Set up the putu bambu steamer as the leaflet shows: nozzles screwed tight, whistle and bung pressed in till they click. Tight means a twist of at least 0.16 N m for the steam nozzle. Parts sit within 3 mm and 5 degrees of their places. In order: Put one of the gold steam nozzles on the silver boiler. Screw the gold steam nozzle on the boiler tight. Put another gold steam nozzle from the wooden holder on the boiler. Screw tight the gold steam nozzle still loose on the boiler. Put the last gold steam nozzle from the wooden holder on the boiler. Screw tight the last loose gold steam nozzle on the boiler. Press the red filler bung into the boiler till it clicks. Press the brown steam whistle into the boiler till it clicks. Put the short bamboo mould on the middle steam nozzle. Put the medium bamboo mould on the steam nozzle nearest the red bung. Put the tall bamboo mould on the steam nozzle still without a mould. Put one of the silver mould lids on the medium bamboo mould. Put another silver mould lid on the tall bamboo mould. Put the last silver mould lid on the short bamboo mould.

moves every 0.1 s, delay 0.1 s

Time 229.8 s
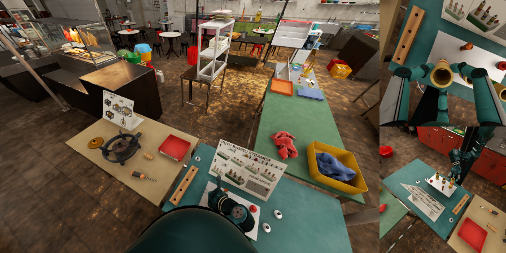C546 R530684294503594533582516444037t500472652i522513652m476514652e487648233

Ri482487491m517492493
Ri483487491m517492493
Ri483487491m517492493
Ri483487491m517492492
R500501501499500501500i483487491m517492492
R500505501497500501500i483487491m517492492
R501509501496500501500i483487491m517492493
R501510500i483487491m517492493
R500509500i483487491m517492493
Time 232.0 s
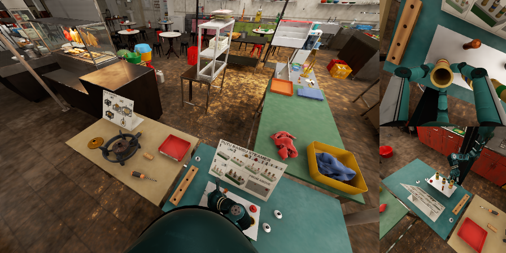C546 R530693294502596529581515444039t500471652i523513652m476514652e488648233

Rt500499500m499501500
Rt500498500i501501500m498501500
Rt500498500i502501500m498501500
Rt500494500i506504500m495503500
Rt500494500i507504500m495503500
Rt500496500m495503500
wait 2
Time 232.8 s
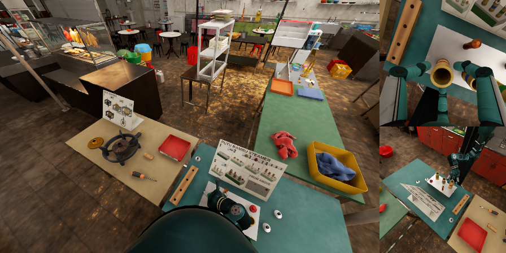C546 R530693294502596529581515444054t500464652i530517652m470518652e488648233

hold
R500499500
R500498500
R500496500
R500490500
R501483500
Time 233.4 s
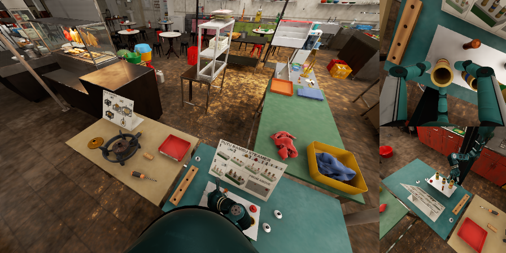C546 R530692294502596529581515444056t500464652i531518652m468518652e488648233

R501476500
R500474500
R499483500
R500494500
hold
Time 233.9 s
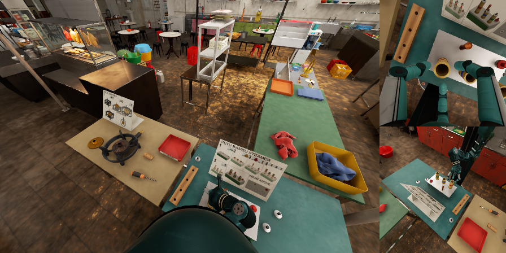C546 R530682294502596529581515444056t500464652i531518652m468518652e490649234

hold
R498491507t500502500i498499500m502499500
R497484516t500508500i493496500m507496500
R494488532499499500500t500511500i490494500m510494500
R492497546t500510500i491495500m510495500
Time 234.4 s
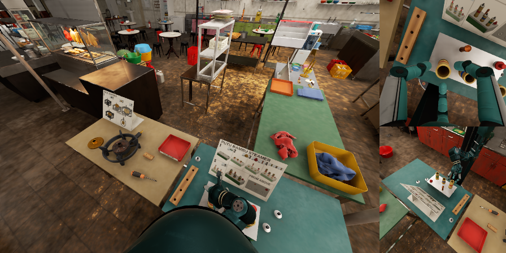C546 R529678298502596529581515444052t500466652i530517652m470517652e493649235

R490505553499500500500t500503499i495497499m505497499
R490510554500502500500t500501500i499500500m501500500
R490514553500503500500t500502499i498499499m502499499
R490516552501504500500t500508498i491495497m509495497
R490516552501505500500t500499500i501500500m499500500
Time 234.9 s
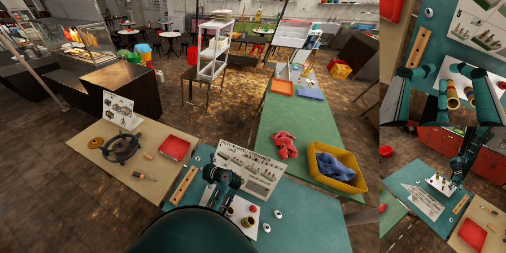C546 R524681324503596526580513442034t500475652i521512652m478513652e503649246

R490516552501505500500t500503499i494497498m505497498
R490517552501506500500t500497502i504502502m497502502
R490517552501507499500
R490517552502507499500
R491517552502508499500
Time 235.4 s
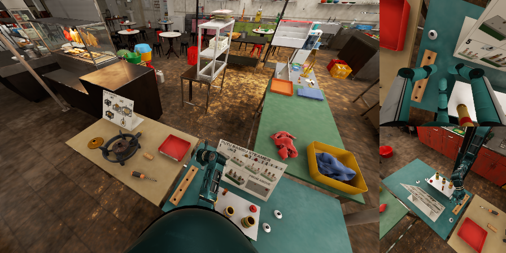C546 R519689352506596526574513434028t500477652i519511652m481511652e507645264

R491517551502508500500
R491515549502508500500
R493513540502506499500
R495509529501505499500
R498505514
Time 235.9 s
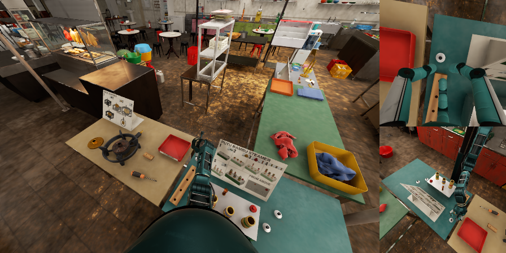C546 R514698378510596526565514425031t500476653i521512652m480512652e507635285

R500501504501501500500
hold
R501500499
hold
hold
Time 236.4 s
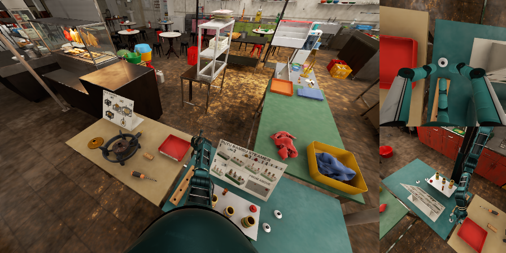C546 R514699382511596527563514423031t500476653i521512652m480512652e507632289

R500502500
R500508500e500507500
R500515500e500516500
R500522500e500521500
R500527500e501520501
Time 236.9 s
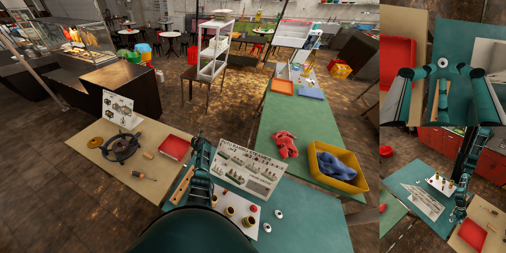C546 R514699382511596527563514424031t500476653i521512652m480512652e507632289

R500525500e501520501
R500522500e500520500
R500519500e500521500
R500520500e500521500
R500520500e500521500
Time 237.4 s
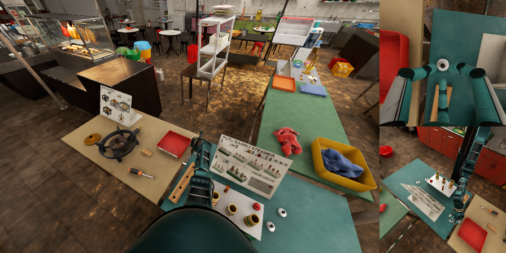C546 R514701382511596527563514423031t500476653i521512652m480512652e507632290

R500520500e500521500
R500516500e500522499
R500509500e500517498
hold
hold
